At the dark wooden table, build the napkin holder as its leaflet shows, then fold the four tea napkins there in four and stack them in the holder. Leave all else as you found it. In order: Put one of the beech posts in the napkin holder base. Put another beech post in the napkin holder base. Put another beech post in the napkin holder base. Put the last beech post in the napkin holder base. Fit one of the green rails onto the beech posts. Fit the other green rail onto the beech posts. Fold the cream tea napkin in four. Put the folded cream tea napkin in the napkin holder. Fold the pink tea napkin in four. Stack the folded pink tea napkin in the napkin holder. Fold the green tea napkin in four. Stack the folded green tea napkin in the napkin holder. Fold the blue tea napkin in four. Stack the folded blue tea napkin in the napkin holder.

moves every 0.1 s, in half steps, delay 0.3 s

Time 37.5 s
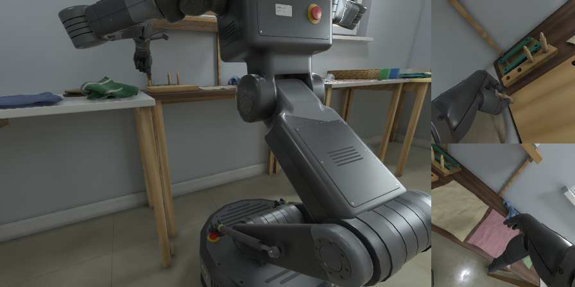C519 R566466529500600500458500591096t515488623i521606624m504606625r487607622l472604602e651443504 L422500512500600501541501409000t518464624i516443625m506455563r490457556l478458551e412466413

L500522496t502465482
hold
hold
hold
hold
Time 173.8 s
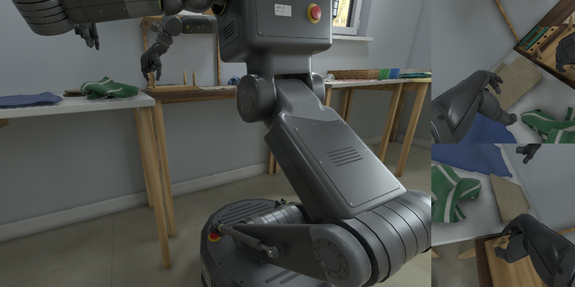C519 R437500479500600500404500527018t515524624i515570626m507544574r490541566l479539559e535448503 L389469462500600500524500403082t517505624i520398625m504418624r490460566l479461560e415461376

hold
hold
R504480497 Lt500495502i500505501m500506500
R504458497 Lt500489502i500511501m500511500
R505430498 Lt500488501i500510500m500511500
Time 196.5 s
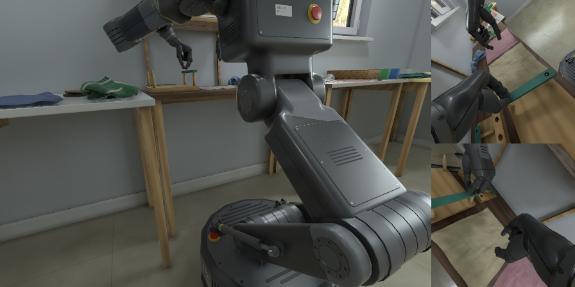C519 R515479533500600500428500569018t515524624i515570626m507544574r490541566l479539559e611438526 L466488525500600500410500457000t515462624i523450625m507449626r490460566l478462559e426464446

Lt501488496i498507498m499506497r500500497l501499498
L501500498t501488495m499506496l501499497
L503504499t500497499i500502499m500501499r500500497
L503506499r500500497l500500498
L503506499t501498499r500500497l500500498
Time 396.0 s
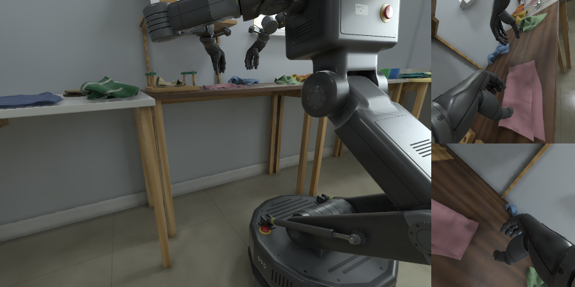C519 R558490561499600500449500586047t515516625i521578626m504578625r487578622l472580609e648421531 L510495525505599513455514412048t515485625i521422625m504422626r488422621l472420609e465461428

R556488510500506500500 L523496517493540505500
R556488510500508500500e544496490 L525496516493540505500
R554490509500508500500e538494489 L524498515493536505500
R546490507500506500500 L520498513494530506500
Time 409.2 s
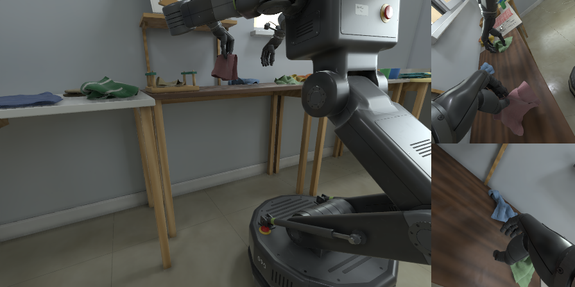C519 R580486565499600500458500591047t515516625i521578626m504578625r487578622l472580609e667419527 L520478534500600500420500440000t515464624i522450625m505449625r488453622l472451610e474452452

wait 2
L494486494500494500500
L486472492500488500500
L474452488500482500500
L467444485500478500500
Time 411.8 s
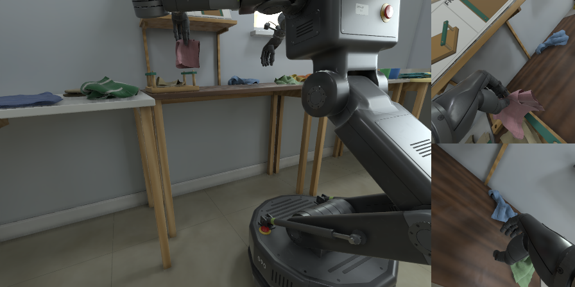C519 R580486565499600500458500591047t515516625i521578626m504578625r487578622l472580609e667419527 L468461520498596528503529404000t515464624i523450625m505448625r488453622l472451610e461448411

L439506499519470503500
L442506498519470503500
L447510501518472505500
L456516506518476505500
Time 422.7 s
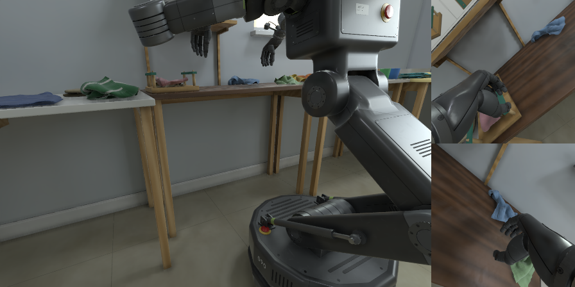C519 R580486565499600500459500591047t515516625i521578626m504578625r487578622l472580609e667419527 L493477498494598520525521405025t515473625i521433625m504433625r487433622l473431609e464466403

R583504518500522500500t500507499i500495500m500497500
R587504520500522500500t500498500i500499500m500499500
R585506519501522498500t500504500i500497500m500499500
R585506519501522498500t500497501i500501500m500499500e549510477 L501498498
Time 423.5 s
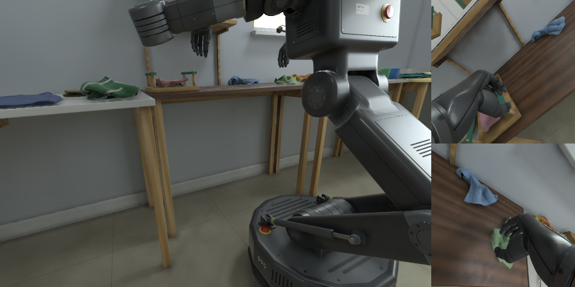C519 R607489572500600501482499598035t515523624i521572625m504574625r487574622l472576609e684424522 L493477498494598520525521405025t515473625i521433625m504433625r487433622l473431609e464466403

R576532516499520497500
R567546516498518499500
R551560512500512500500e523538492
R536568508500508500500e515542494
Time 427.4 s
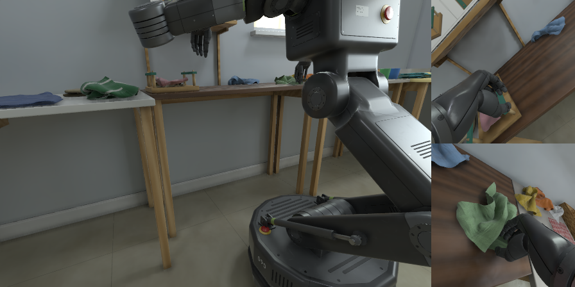C519 R632513579499600499505501600023t514526625i521565625m504563625r487564622l472566609e697440517 L493477498494598520525521405025t515473625i521433625m504433625r487433622l473431609e463467403

R503508495t500504500i500495500m500495500r500495500l500494500
Rt500505500i500495500m500495500r500495500l500494500
Rt500505500i500495500m500495500r500495500l500494500
Rt500505500i500495500m500495500r500495500l501494500
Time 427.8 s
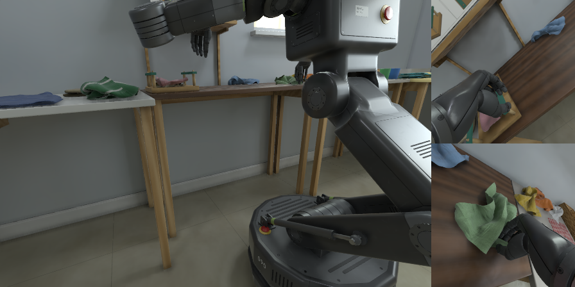C519 R632513579499600500505500600011t515532624i521558625m504557625r487557622l472559609e697440517 L493477498494598520525521405025t515473625i521433625m504433625r487433622l473431609e463467403

Rt501506500i500495500m500495500r500494500
R504508500t501502500i500494499m500495500
R504508500t501508498i500496499m500498499
Rt502517495i499491497m501496498
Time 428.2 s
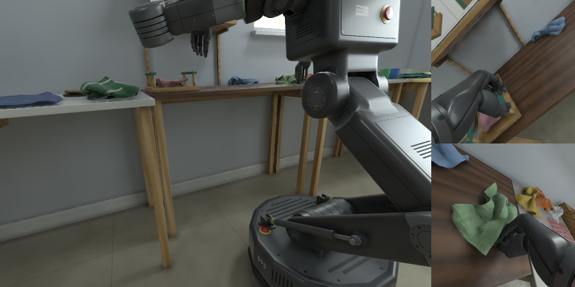C519 R632513579499600500505500600002t514535625i521553626m504551625r487551622l472551610e697440517 L493477498494598520525521405025t515473625i521433625m504433625r487433622l473431609e463467403

Rt503526491i498488495m501494497
R503506499t503527490i498487495
hold
Rm501493496
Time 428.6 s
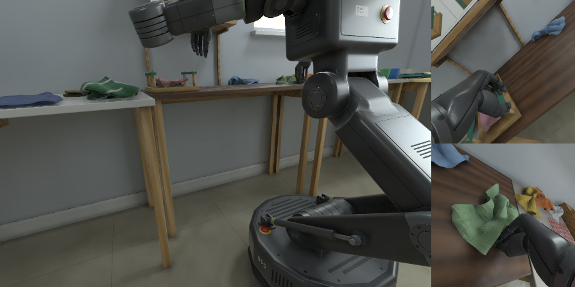C519 R632513579499600500505500600000t515535625i521550626m504550626r487547622l473549610e697440517 L493477498494598520525521405025t515473625i521433625m504433625r487433622l473431609e463467403

R504508497
hold
hold
hold
hold
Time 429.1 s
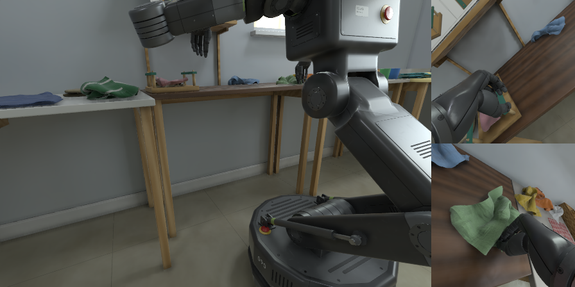C519 R632513579499600500505500600000t515537625i520550625m505550626r487547622l473549610e697440517 L493477498494598520525521405025t515473625i521433625m504433625r487433622l473431609e463467403

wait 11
R503496499
R504490497
R503478499
R501466498
R497452496
R497444494
R494434494
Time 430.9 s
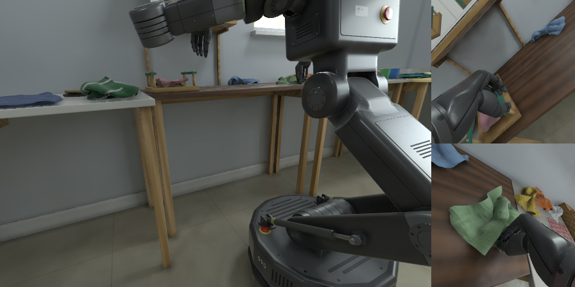C519 R633512579500600499505501600000t515537625i520550625m505550626r487547622l473549610e697440516 L493477498494598520525521405025t515473625i521433625m504433625r487433622l473431609e463467403

R493428496
R489426494
R488426493
R487436491e494474499
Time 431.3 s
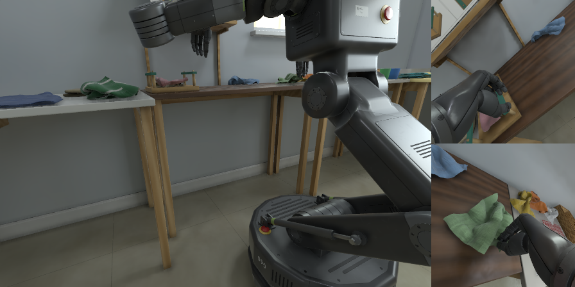C519 R632502579500600500505500600000t515537625i520550625m505550626r487547622l473549610e698438515 L493476498494598520525521405025t515473625i521433625m504433625r487433622l473431609e463467403

R489448494
R494470494
hold
R501498498
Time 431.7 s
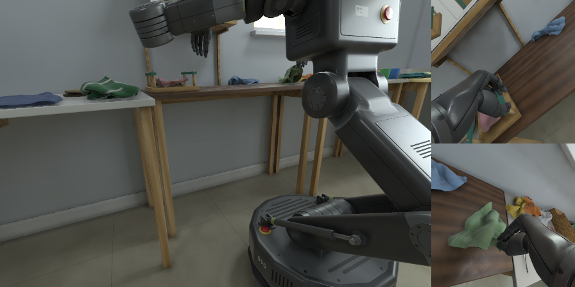C519 R630489578500600500505500600000t515537625i520550625m505550626r487547622l473549610e698434514 L493477498494598520525521405025t515473625i521433625m504433625r487433622l473431609e463467403

hold
hold
hold
hold
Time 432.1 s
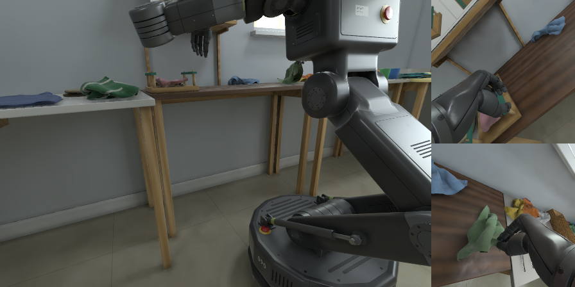C519 R629485577500600499505501600000t515537625i520550625m505550626r487547622l473549610e698432514 L493477498494598520525521405025t515473625i521433625m504433625r487433622l473431609e463467403

hold
R496480495504498500500
R490458493507496499500
R483426489513492500500
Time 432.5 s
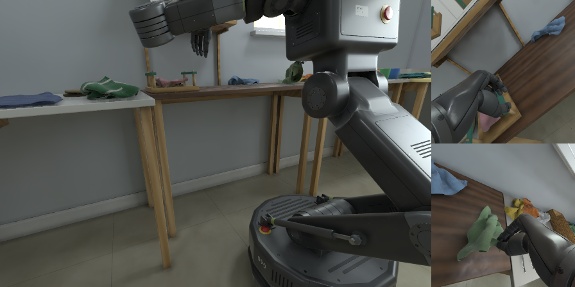C519 R629485578500600499505501600000t515537625i520550625m505550626r487547622l473549610e698432514 L493477498494598520525521405025t515473625i521433625m504433625r487433622l473431609e463467403

R478410486516490500500
R476400485518490501500
R475398484518488501500i500487495e495468493
R472398485519488499500e492464493
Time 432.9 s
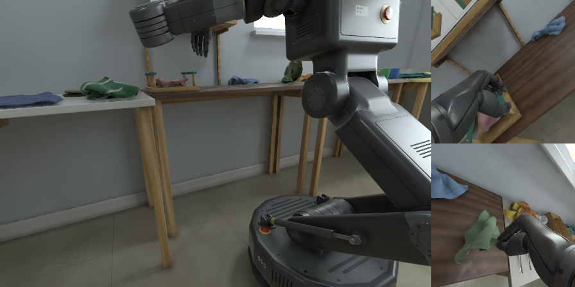C519 R627479577500600504503496600000t515537625i520550625m505550626r487547622l473549610e698430514 L493477498494598520525521405025t515473625i521433625m504433625r487433622l473431609e463467403

R467400482519488499500e489464496
R453408477518486501500m500493497e481466501
R445416472519484503500e478466502
R434422471519482503500
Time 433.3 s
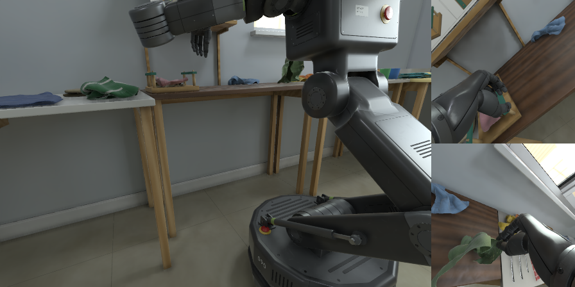C519 R622460575499599516495484599000t516538625i523549625m505549625r487547622l473549610e697425512 L493477498494598520525521405025t515473625i521433625m504433625r487433622l473431609e463467403

R430426469519484503500t502525490
R427434467517484502500
R423440465516482504500
R416456466514480503500
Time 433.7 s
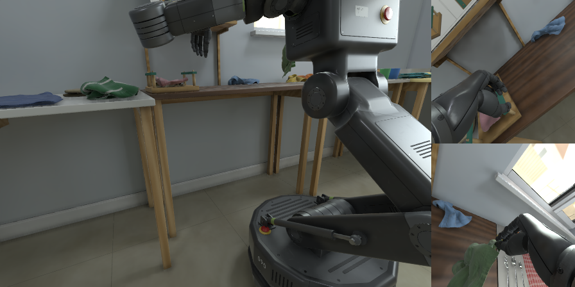C519 R612444571496596527486472595000t516538625i524548625m505548625r487547622l473549610e693418513 L493477498494598520525521405025t515473625i521433625m504433625r487433622l473431609e463467404

R410474465510478503500m500493497e452468513
R407490465505478503500e447470514
R409496466505480503500
R422498471505484503500t502526490
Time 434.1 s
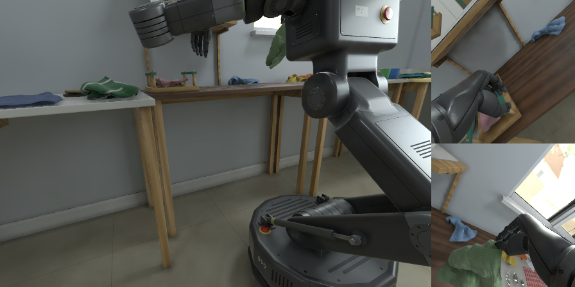C519 R597433565490593537476462589000t516538625i524548625m505548625r487547622l473549610e686412515 L493477498494598520525521405025t515473625i521433625m504433625r487433622l473431609e463467404

R442498477504488502500
R468498487501492503500
hold
Ri495488494
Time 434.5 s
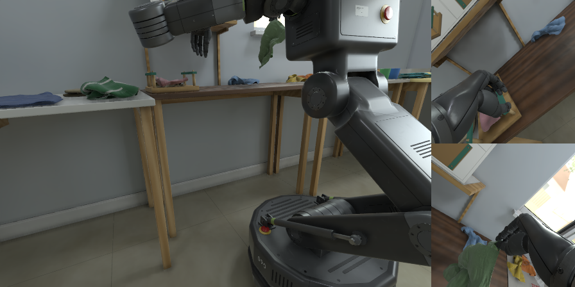C519 R580431559485591539465459584000t515538625i524548625m504547626r487547622l473549610e675407517 L492477498494598520525521405025t515473625i521433625m504433625r487433622l473431609e463467403

hold
Ri498486494
hold
hold
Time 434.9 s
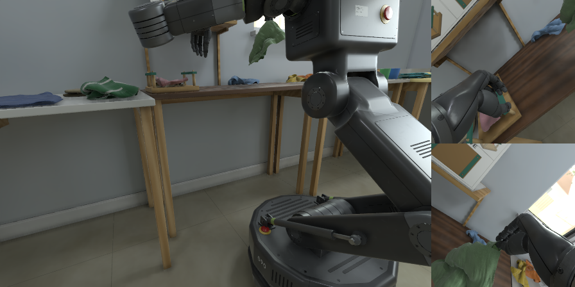C519 R575431557482591538463458583000t515539625i522550626m504547626r487547622l473549610e673406518 L492477498494598520525521405025t515473625i521433625m504433625r487433622l473431609e463467403

hold
hold
hold
Ri493487494
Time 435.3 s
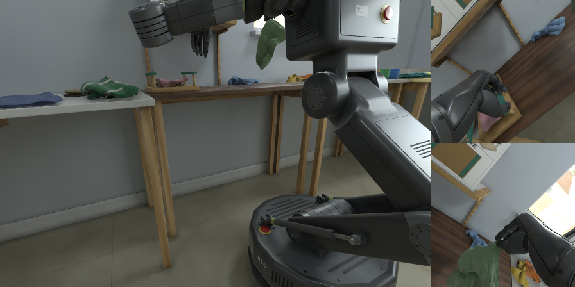C519 R575431557482591538462458583000t517540625i526550626m504547626r487547622l473549610e673406518 L492477498494598520525521405025t515473625i521433625m504433625r487433622l473431609e463467403

hold
Ri494486494
R504498497i497484493
hold
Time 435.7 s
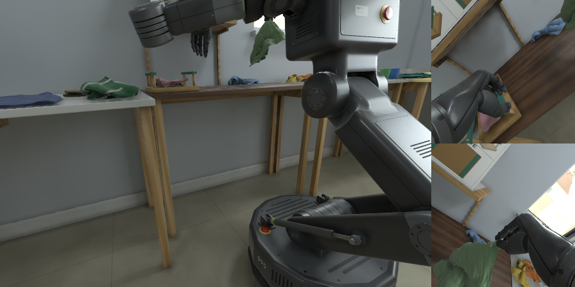C519 R575432557482591538462458583000t516540625i525550626m504547626r487547622l473549610e673406518 L492477498494598520525521405025t515473625i521433625m504433625r487433622l473431609e463467403

hold
R503498499
hold
hold
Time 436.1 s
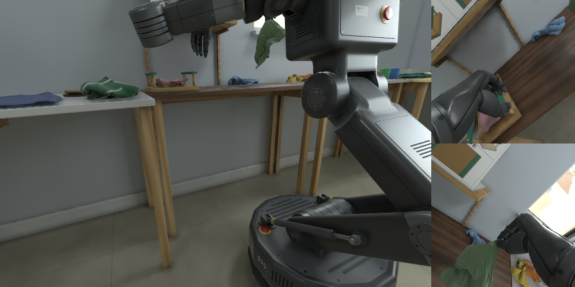C519 R576432557482591538463458583000t517541625i521553626m504547626r487547622l473549610e673406518 L492477498494598520525521405025t515473625i521433625m504433625r487433622l473431609e463467403

hold
hold
hold
hold
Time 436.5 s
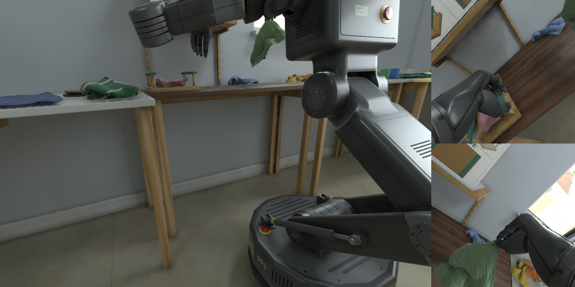C519 R576432557482591538463458583000t517541625i522553626m504547626r487547622l473549610e673407518 L492477498494598520525521405025t515473625i521433625m504433625r487433622l473431609e463467403

hold
hold
hold
hold
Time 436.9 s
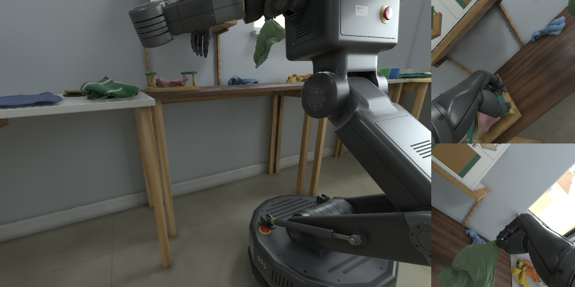C519 R576432558482591538463458583000t517541625i522553626m504547626r487547622l473549610e673407518 L492477498494598520525521405025t515473625i521433625m504433625r487433622l473431609e463467403

hold
hold
hold
hold
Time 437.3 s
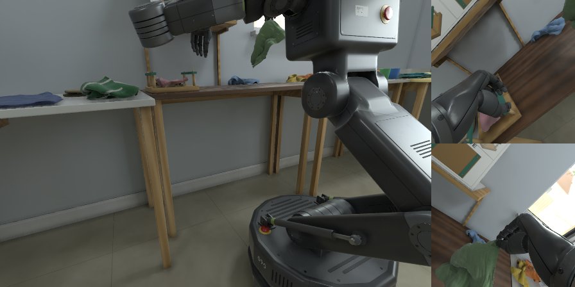C519 R576432558482591538463458583000t517541625i522553626m504547626r487547622l473549610e673407518 L492477498494598520525521405025t515473625i521433625m504433625r487433622l473431609e463467403

hold
hold
hold
hold
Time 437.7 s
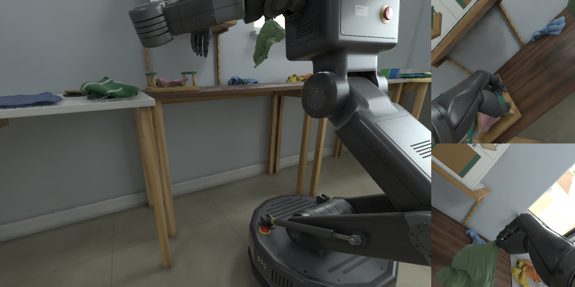C519 R576432558482591538463458583000t517541625i522553626m504547626r487547622l473549610e673407518 L492477498494598520525521405025t515473625i521433625m504433625r487433622l473431609e463467403

hold
hold
R511498508502502501500
R522498519502506501500
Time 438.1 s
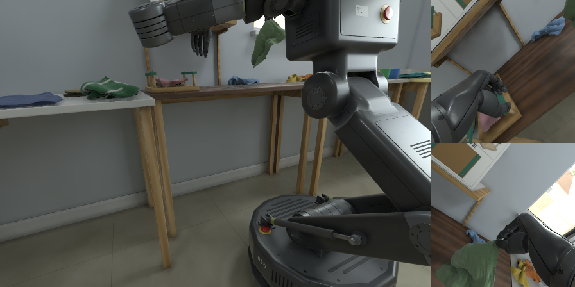C519 R576432557482591538462458583000t517541625i522553626m504547626r487547622l473549610e673407518 L492477498494598520525521405025t515473625i521433625m504433625r487433622l473431609e463467403

R535500535500510500500
R544500545500512500500
R552500551500514500500
R552500551500514500500e522508494
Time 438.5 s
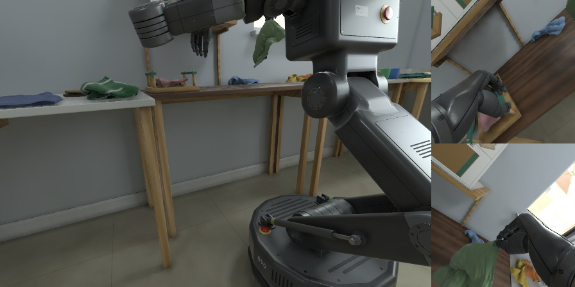C519 R577432559483590539464457583000t517541625i522553626m504547626r487547622l473549610e674407518 L492477498494598520525521405025t515473625i521433625m504433625r487433622l473431609e463467403

R552500551500514500500e519508494
R550498550500514500500
R550500550501514498500
R550500550501516498500
